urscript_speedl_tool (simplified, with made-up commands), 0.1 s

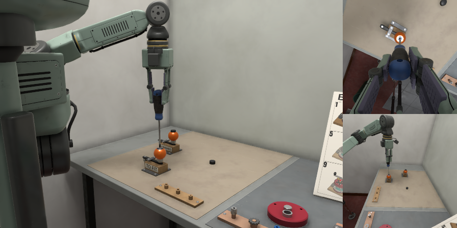R -40 159 919, 1 100 1, 96 0 -27, 29. Camera 409, 0 22 97, 100 0 0

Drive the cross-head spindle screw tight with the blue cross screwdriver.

speedl(in_tool([0.001, -0.010, 0.000, -0.02, -0.03, 1.86]), a=5)
rq_move(212)
